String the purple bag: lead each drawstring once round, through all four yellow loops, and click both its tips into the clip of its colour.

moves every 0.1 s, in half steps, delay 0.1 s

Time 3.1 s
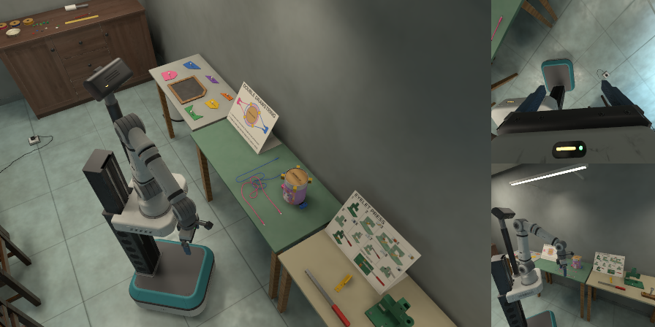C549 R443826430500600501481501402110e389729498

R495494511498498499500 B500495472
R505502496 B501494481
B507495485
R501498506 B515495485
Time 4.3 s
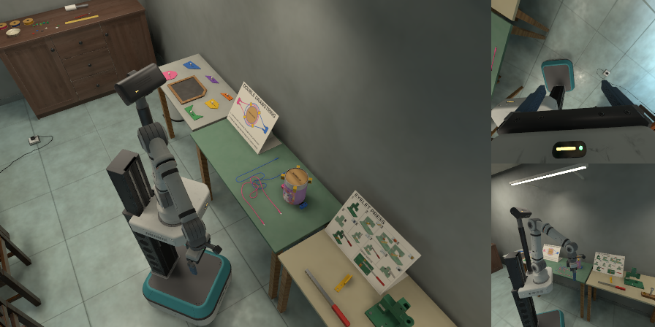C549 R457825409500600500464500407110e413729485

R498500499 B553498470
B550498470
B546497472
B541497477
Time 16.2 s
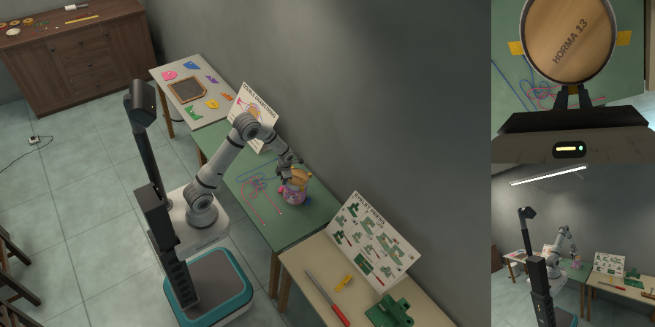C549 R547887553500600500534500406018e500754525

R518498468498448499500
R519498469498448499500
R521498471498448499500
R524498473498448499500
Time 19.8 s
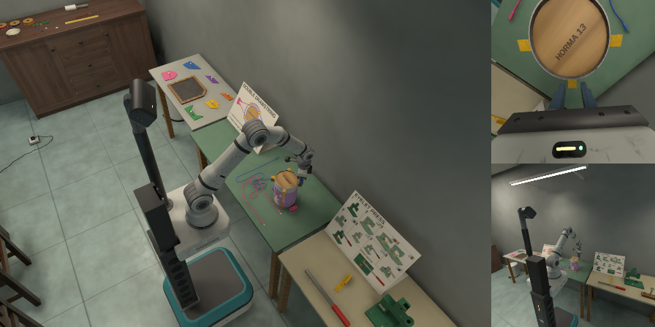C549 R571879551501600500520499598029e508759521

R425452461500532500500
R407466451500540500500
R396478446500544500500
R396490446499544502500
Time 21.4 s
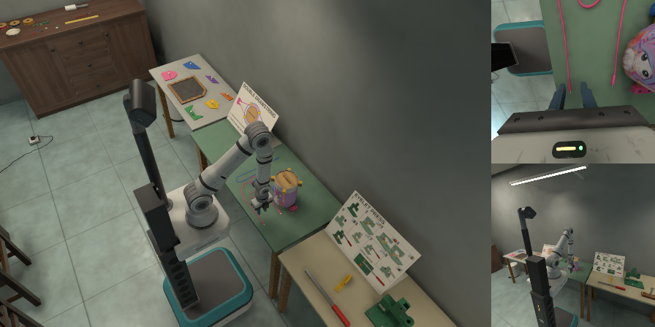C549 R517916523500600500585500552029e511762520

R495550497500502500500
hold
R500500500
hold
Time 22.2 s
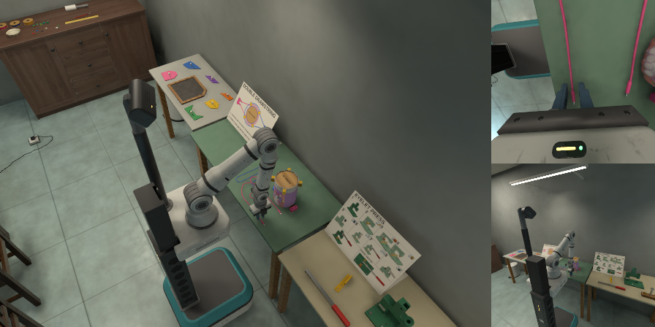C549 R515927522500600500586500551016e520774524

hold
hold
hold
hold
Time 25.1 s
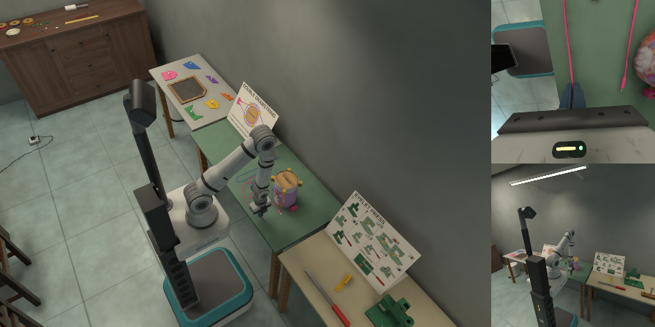C549 R515918522500600501585500552003e515766521

R498452528500494500500
R496466529
R496468529500494503500
R494460543502492501500
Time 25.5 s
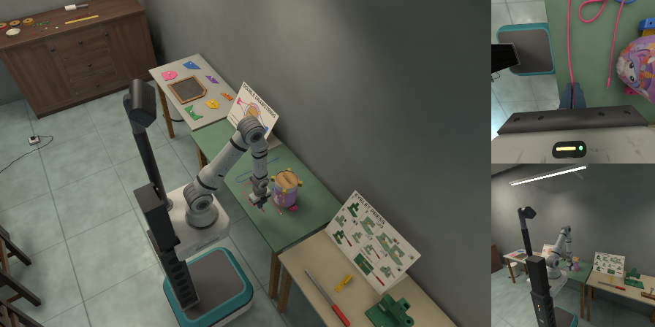C549 R515906528501600500584499555003e503755521

R492444570500486500500
R490430594500482500500
R489426602500482500500
R489426602502482501500
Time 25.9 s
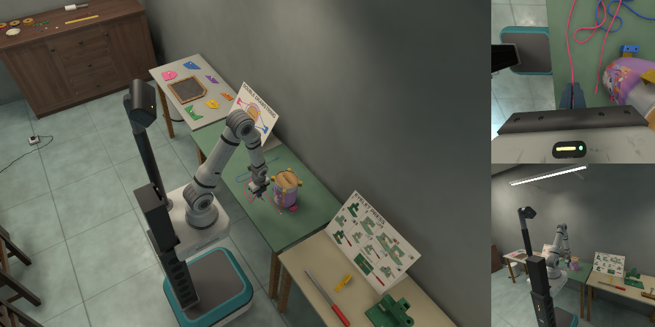C549 R513895541500600500578500562003e490747524

R492426602502482501500
R490424604502480501500
R489426602500480500500
R490424601500482500500
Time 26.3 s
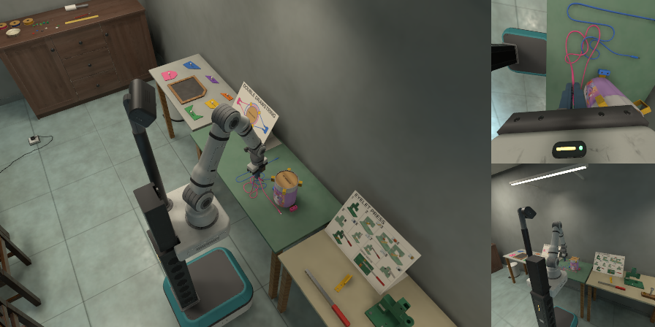C549 R511880562500600500569500572003e477742526

R491422599502482501500
R493416593503482500500
R493410586507484497500
R494400574509488494500
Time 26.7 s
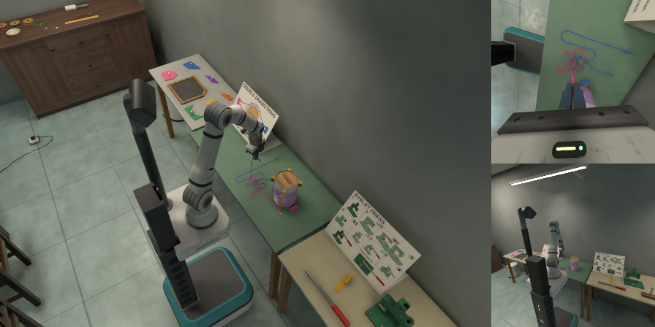C549 R509863582500600501559499581003e470740527

R496390561513490492500
R498384545516492492500
R500378532517494490500
R502376521518498488500
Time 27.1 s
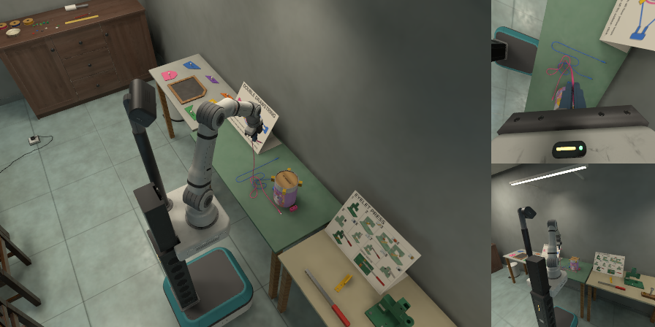C549 R508841595505599509552490584003e463736521

R504374515521500488500
R504374512521500488500
R503374510522498486500
R504374512522498486500
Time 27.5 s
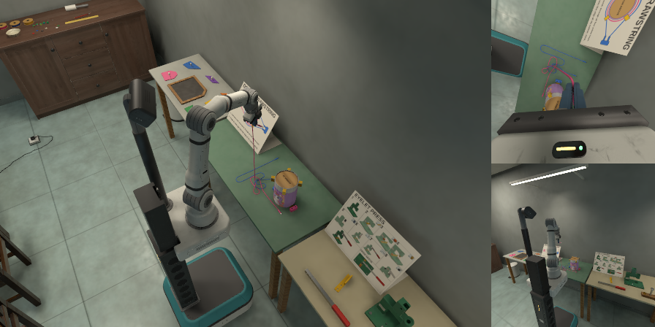C549 R509816599513596523550473582003e455731509

R502374511521500488500
R504374512521500488500
R505374511521500488500
R505374511521500488500
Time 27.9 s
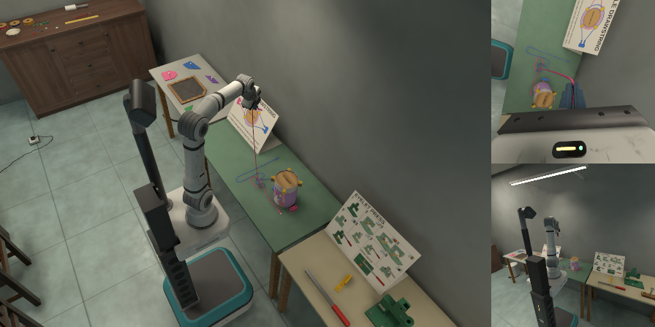C549 R509790601522590537546457577003e449729500

R503374510522500486500
R503374510522498486500
R501374506522498486500
R499374502522500486500
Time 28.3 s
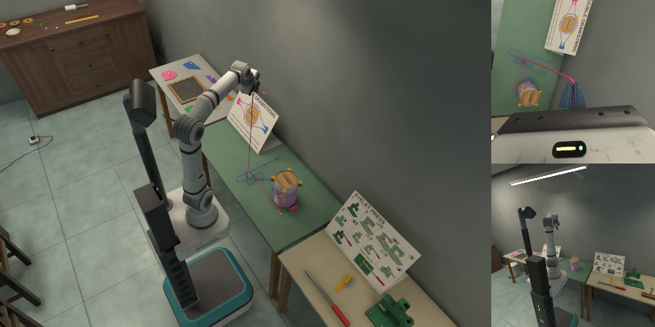C549 R510764603529581551541442570003e445729494

R493374495522500486500
R491372489525500486500
R488374482525500486500
R487376476525500486500
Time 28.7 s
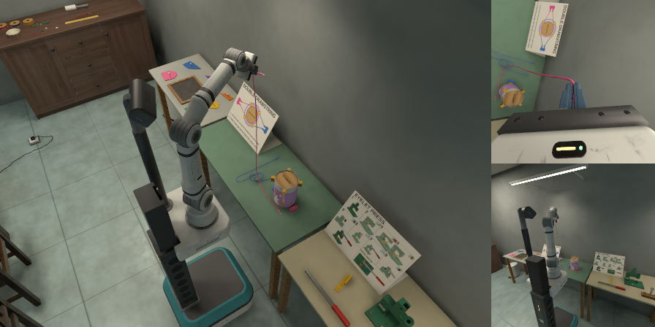C549 R509738602536569563535428560003e443728490

R484378471525500486500
R480378469526500484500
R480378466526500484500
R480378466525500486500
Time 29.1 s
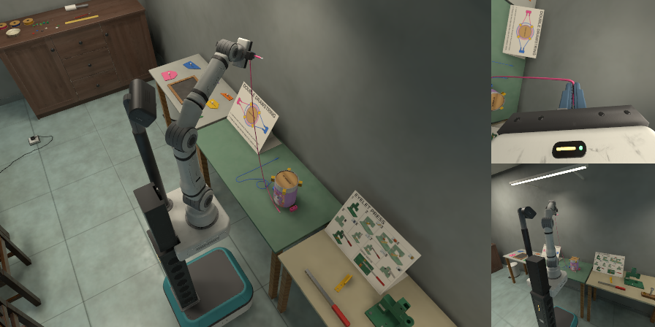C549 R506713597543553573527415546003e440729485

R481380467525500486500
R481380467526500484500
R481378467526500484500
R480378466526500484500
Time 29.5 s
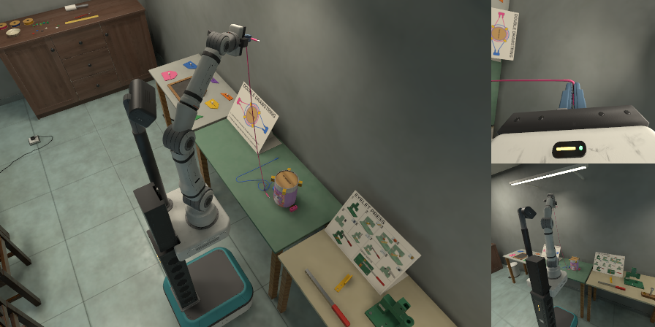C549 R502688590547534581517406530003e438729482

R481380467525500486500
R484402474521500488500
R492446484512500494500
hold
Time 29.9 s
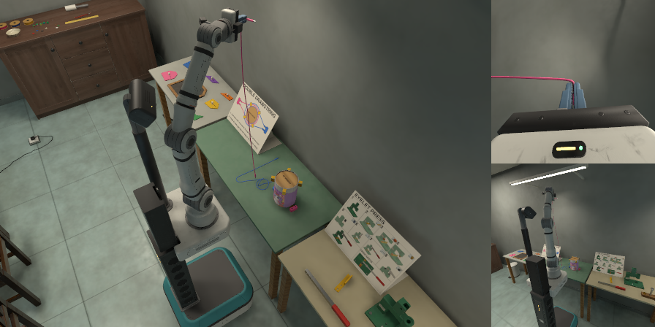C549 R498664583550516585508401514003e440729485

hold
hold
hold
hold
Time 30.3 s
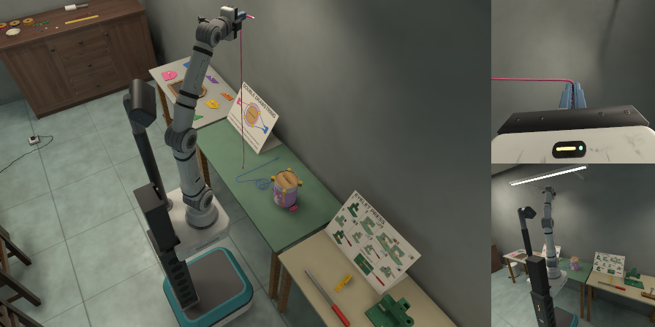C549 R498662583550514586507401512003e440729485

hold
hold
hold
hold
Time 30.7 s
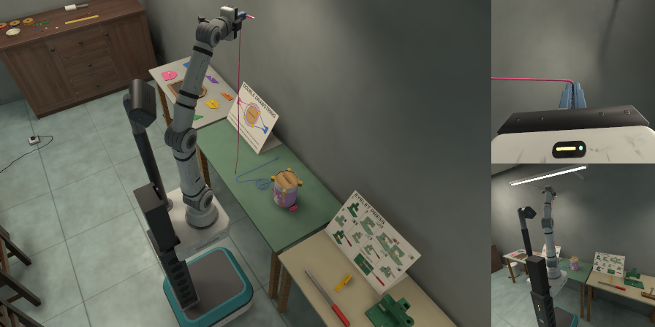C549 R498662583550514586507401512003e440729485

hold
hold
hold
hold
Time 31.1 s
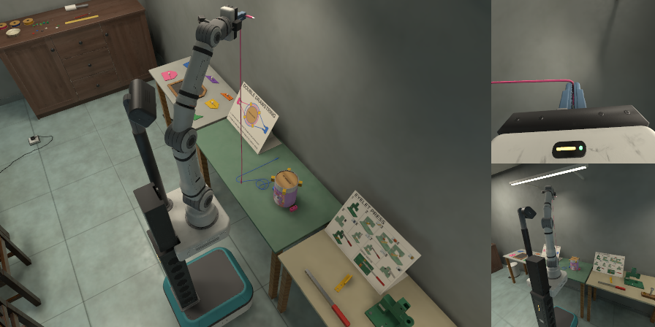C549 R498662583550514586507401512003e440729485

hold
hold
hold
hold
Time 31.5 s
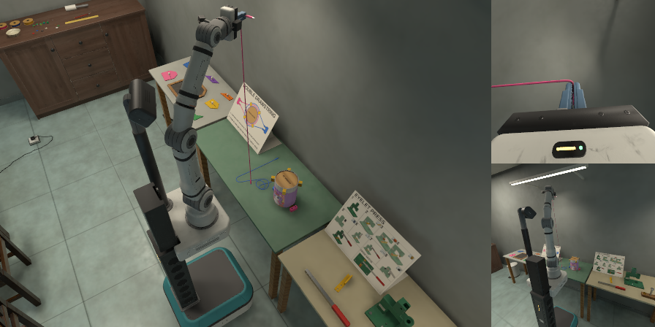C549 R498662583550514586507401512003e440729485

hold
hold
hold
hold
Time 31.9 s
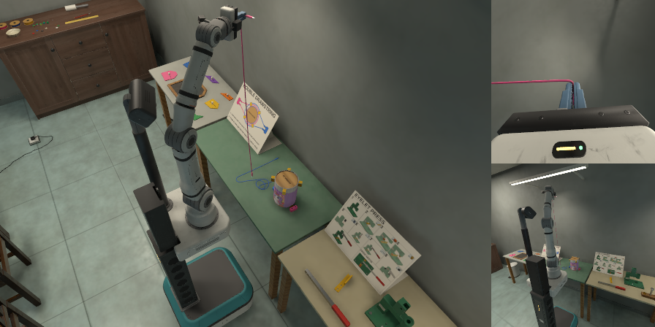C549 R498662583550514586507401512003e440729485

hold
hold
hold
hold
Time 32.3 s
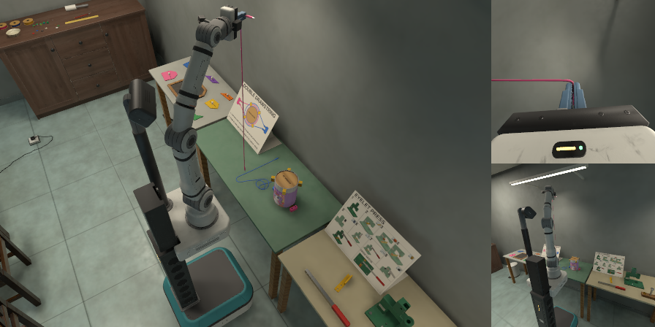C549 R498662583550514586507401512003e440729485

hold
hold
hold
hold
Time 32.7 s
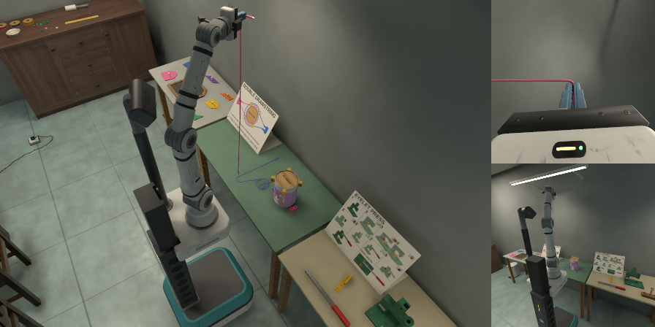C549 R498662583550514586507401512003e440729485

hold
hold
hold
hold
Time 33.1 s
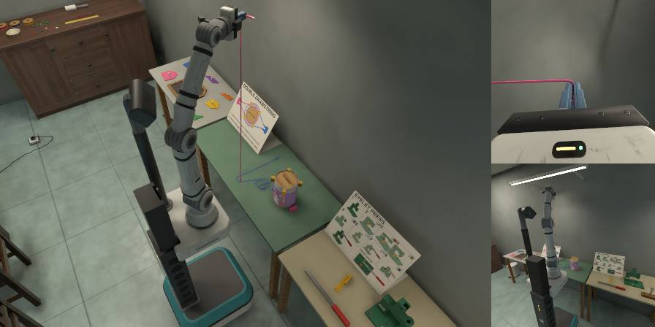C549 R498662583550514586507401512003e440729485

hold
hold
hold
hold
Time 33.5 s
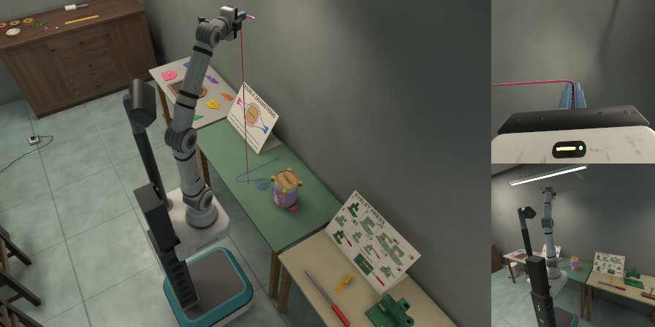C549 R498662583550514586507401512003e440729485

hold
hold
hold
hold
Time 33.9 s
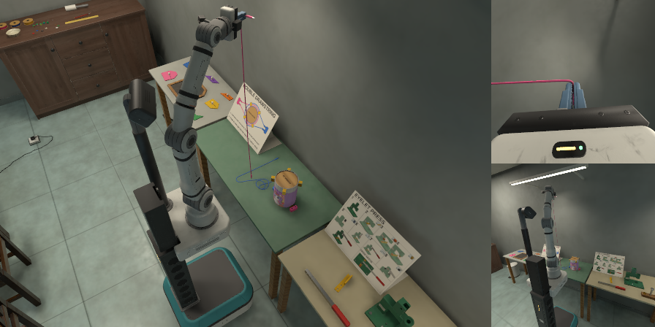C549 R498662583550514586507401512003e440729485

hold
hold
hold
hold
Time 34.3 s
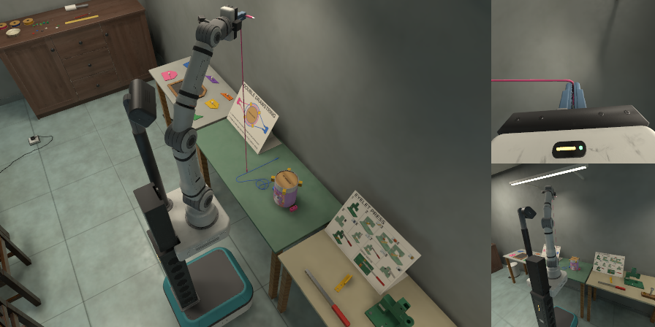C549 R498662583550514586507401512003e440729485

R518502468500510500500
R536506435500522500500
R547506413500528500500
R547508413500528500500
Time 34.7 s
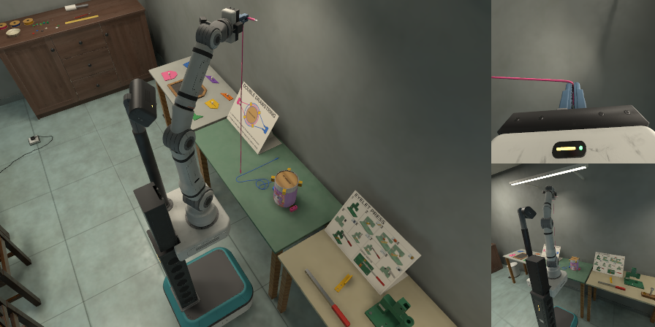C549 R501663577555514582508401511003e437729482

R551510418499528502500
R549510417499530502500
R548508414499530502500
R547508416497530500500
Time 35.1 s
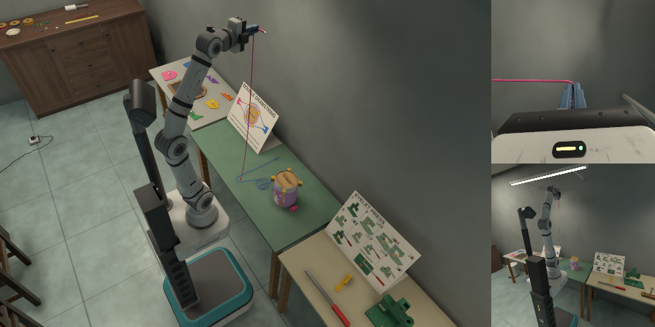C549 R511665560570514570511401510003e431730477

R549508417497530500500
R549508417500530500500
R547508416500528500500
R547508416499528502500
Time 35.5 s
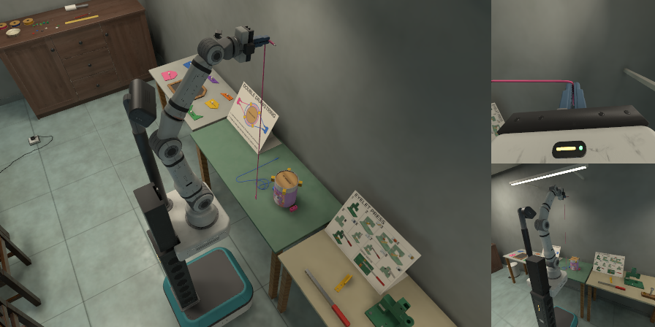C549 R521666543582515555513401508003e425731478

R547508416499528502500
R539506435500524500500
R520504465
hold
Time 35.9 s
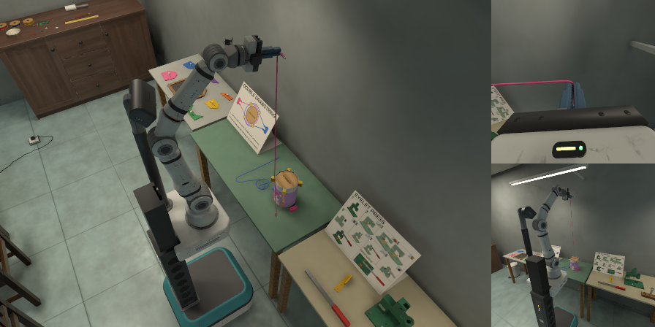C549 R530668527591516539514401506003e422731482

R501500498
hold
hold
hold
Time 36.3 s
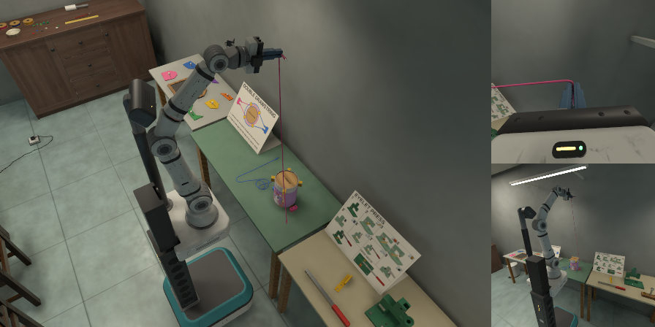C549 R531668525592515537514401505003e422731482

hold
hold
hold
hold
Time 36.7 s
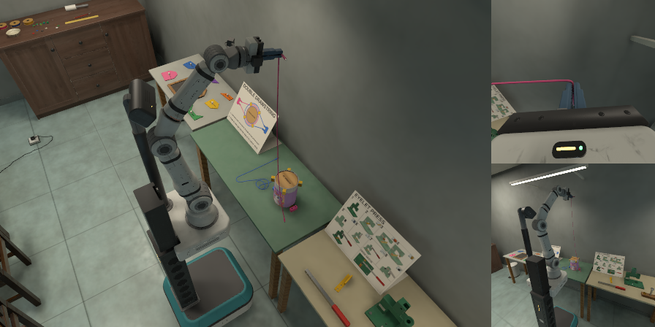C549 R531668525592515537514401505003e422731482

hold
hold
hold
hold
